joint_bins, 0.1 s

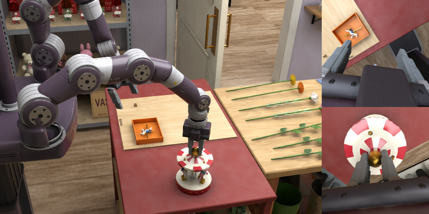R joints -13 61 19 55 0 45 125, 569 -75 165, 0 0 -100, 92 -38 0, 26. L joints -10 -6 43 127 -85 0 52, 337 141 284, 28 -5 -96, -65 -74 -16, 94. Torso joints 939. Base. Camera 253 -1185 1093, 14 83 -54, 99 -16 1

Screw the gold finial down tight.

128 128 128 128 128 128 173 0 128 128 128 128 128 128 128 255 128 128 128 128
